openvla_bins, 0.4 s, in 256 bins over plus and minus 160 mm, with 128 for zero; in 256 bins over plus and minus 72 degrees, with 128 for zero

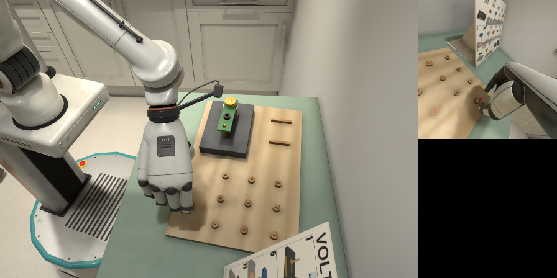R -54 130 676, 5 65 76, 5 76 -65, 19, tips 22 38 177, 23 95 178, 7 62 106, -14 57 94, -30 56 85. Camera 670, -5 -64 -77

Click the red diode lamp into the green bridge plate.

129 129 131 128 128 128 30 128 131 128 128 127 128 127 128 128 128 128 128 128 128 128
